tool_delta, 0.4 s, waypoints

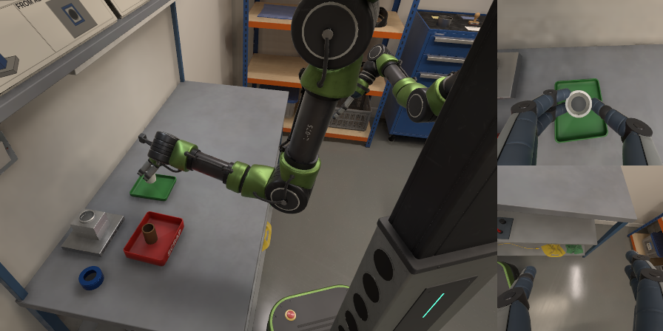R 375 672 1166, -53 79 30, 15 -26 95, 126, tips 0 -75 146, 12 74 147, -12 74 147. L -311 705 775, -56 80 21, 35 -1 94, 26, tips 0 21 144, 12 -22 146, -12 -23 146. Base. Camera 796, 1 66 75, 100 -2 0

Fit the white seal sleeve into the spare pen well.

R500500500500500500500 L541347472522493473485t500475489i500522492m500523491 B500500500
